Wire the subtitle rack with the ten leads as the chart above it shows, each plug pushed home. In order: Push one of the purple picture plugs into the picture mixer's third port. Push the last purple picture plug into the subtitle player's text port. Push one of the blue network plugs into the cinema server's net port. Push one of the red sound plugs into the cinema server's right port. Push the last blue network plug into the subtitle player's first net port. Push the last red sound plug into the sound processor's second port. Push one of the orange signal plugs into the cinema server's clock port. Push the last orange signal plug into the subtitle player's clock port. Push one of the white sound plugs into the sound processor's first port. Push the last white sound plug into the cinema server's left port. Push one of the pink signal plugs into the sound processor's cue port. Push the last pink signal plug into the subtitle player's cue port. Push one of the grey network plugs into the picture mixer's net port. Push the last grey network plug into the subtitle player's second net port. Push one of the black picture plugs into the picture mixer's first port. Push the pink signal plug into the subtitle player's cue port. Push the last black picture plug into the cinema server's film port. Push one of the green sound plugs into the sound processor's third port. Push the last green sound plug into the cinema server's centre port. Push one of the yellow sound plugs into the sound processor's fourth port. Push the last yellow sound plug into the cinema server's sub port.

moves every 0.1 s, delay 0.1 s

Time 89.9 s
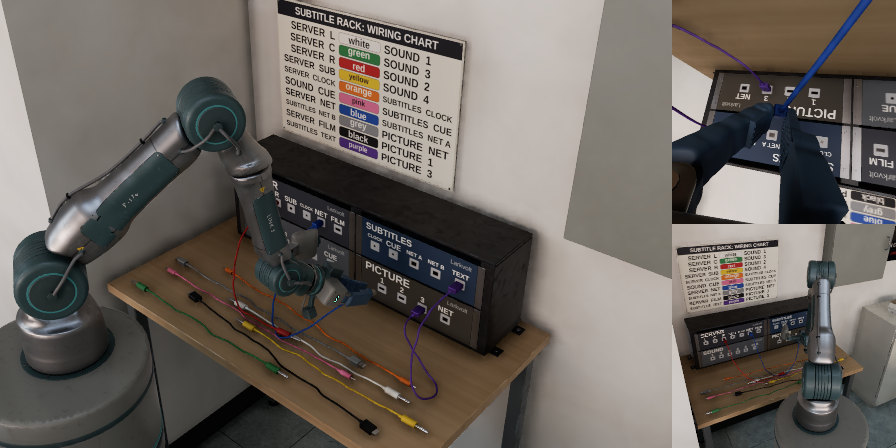C531 R518756602567554552445488583015e445631559

R542482522500482500500
R533491524501484500500
R522495521501488500500
R510498512500493500500
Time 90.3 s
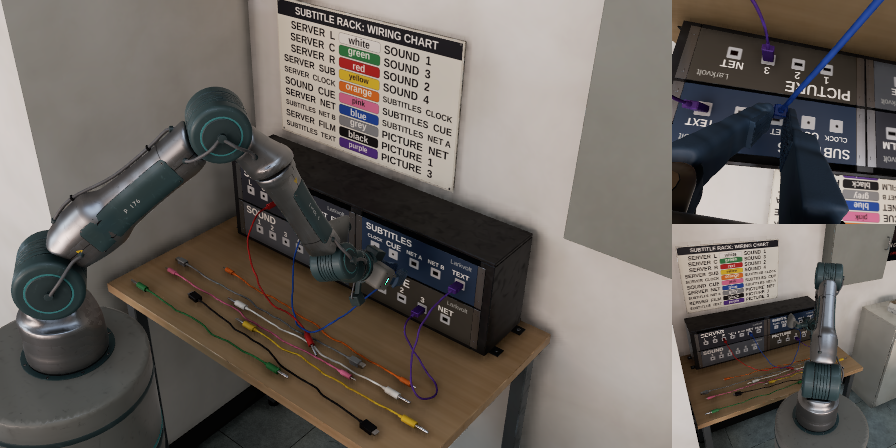C531 R535750610551554567426488566015e450635554

hold
hold
hold
hold
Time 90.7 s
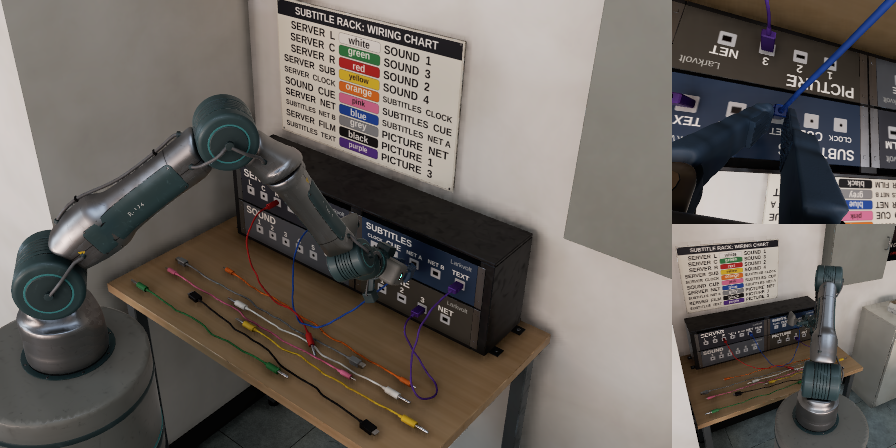C531 R538750613547554570422487562015e452637555

hold
hold
R498498500
hold
hold
R498498500
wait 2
R499499500
R500499501500500499500
R501499503499500498500
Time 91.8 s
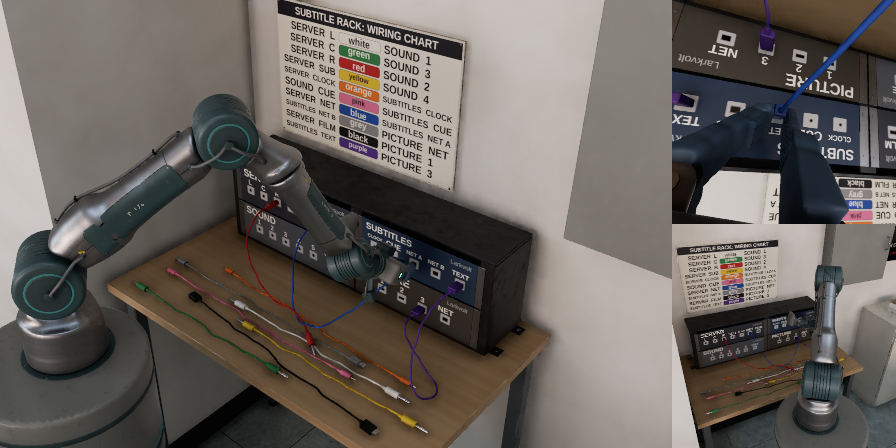C531 R538750613547554570422488562015e452637555

R501499504
R502499504
R503498504
R503498504
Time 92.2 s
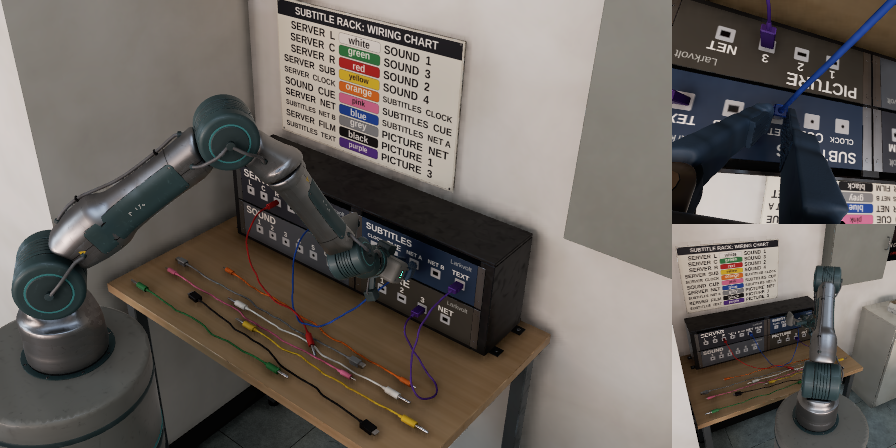C531 R539750615547554569422489562015e452638556

R502498504
R502498504
R502498504
hold
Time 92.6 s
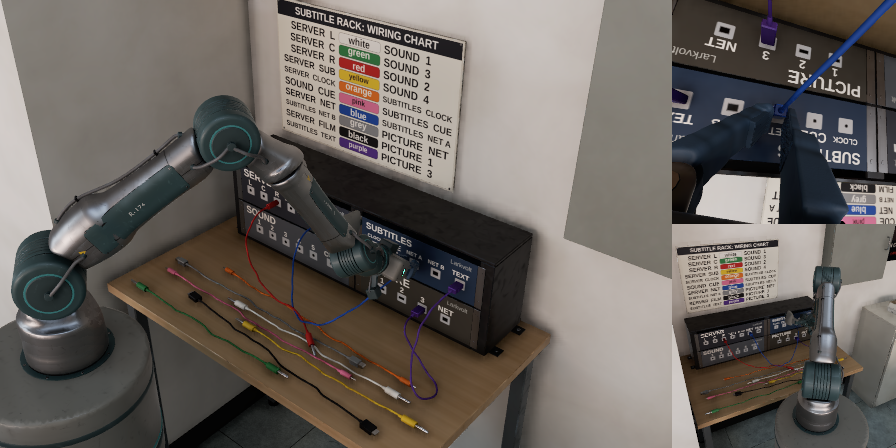C531 R540750616547555569422489562015e452639557

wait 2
R501498503
R502498505
R503497507
R504497508501500499500
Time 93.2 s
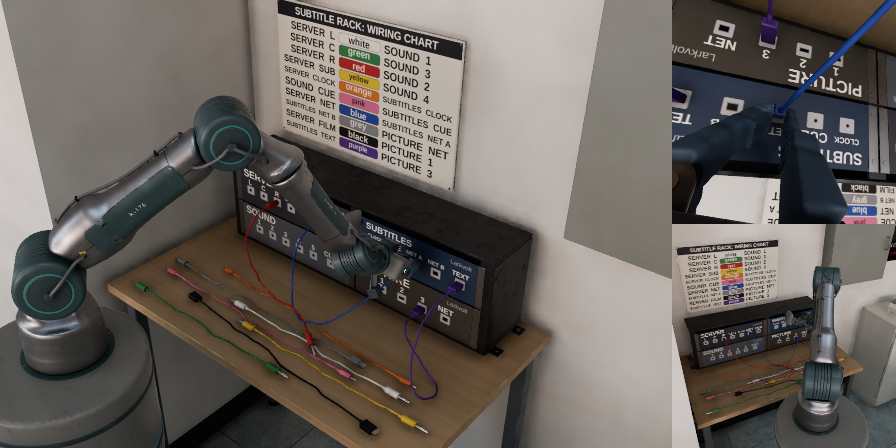C531 R540750617547555569422489562015e452639557

R505497509505499495500
R505496510509499492500
R505497509509499493500
hold
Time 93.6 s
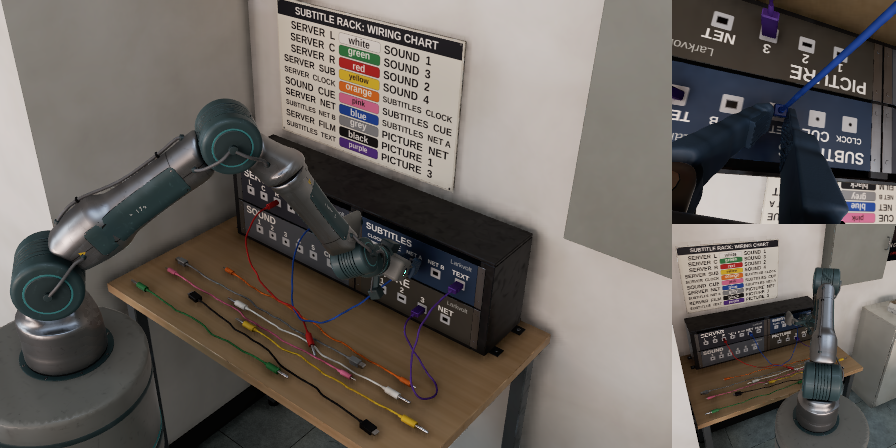C531 R541749618550548572422490562015e454641557

hold
hold
R500498503501499499510
R498498501
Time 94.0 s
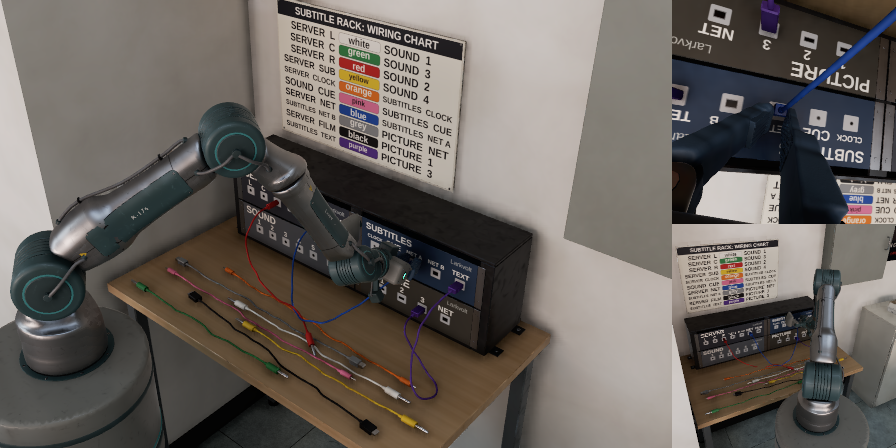C531 R541749618551546573422489561017e454642557

R497499500
R495498497
R489491491498496501500
R481483484497492502505
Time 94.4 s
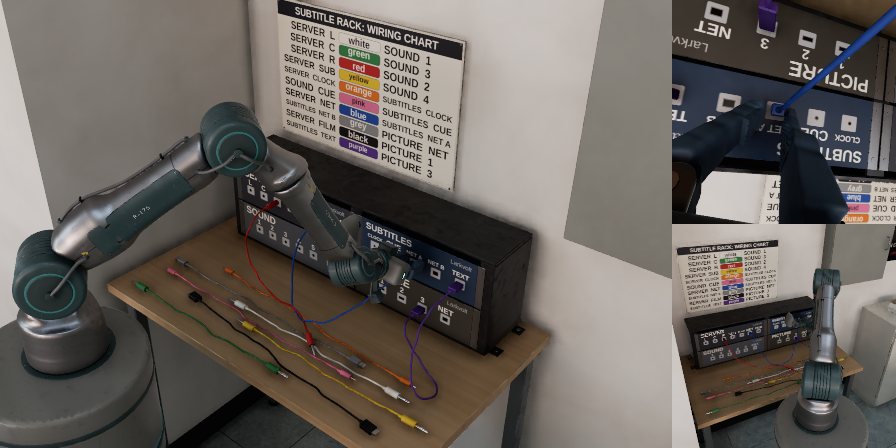C531 R540748617549546574420490559025e454640556

R470474478495489503500
R459470476495488504500
R450469481494488504500
R445473488494487505500
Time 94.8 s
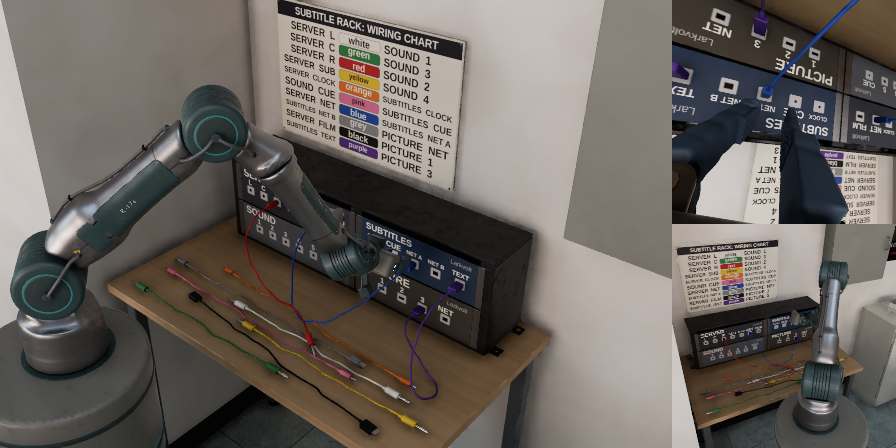C531 R525738609536553577413489548030e445627548

R442479498494487504500
R441485506494487504500
R439492515494487504500
R440497521493487504500
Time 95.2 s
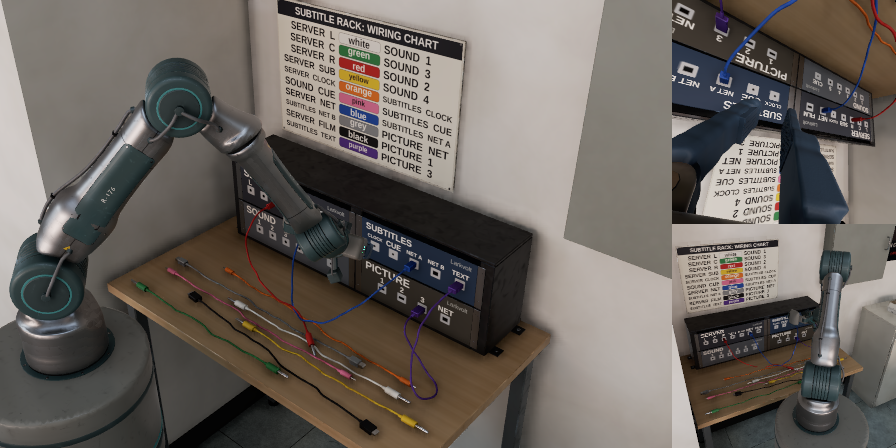C531 R502731610520560577406488533030e433616548

R442502527493487503500
R445506530494487503500
R448512533494486503500
R451515534493486502500
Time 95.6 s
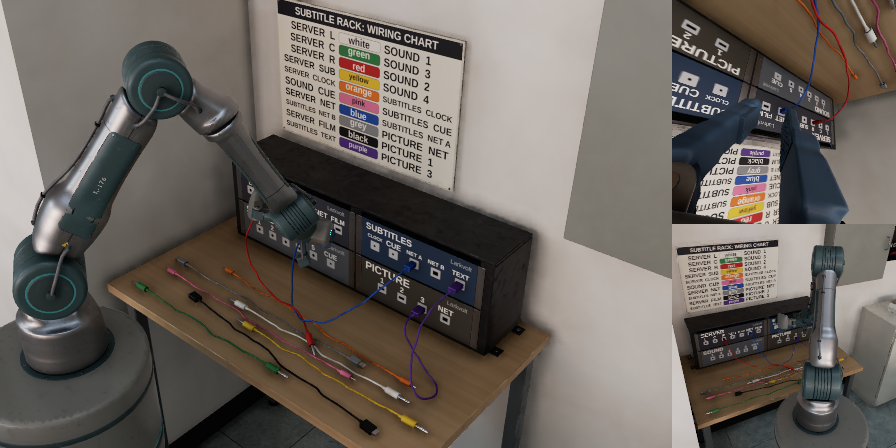C531 R481734622504568573402487517030e426613555

R453519535493487502500
R455522536494488502500
R459527536494487502500
R463531535494487501500
